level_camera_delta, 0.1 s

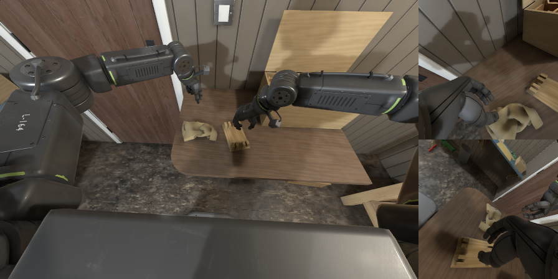R 137 423 325, 25 97 6, -93 22 29, 23, tips 13 23 104, 20 60 105, 5 58 105, -8 34 55, -18 33 49. L -47 418 471, 15 94 -31, -6 -31 -95, 20, tips 13 -23 104, 20 -56 105, 5 -56 105, -8 -34 55, -17 -33 50. Base. Head 3 57. Camera 610, 0 84 54, 100 0 0

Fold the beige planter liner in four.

R455515516502494492499t500499501i500498500m500499500r500500501l500500500 L466521503494494495497t500496499i499501500m500502500r500500499l500500500 B500500500
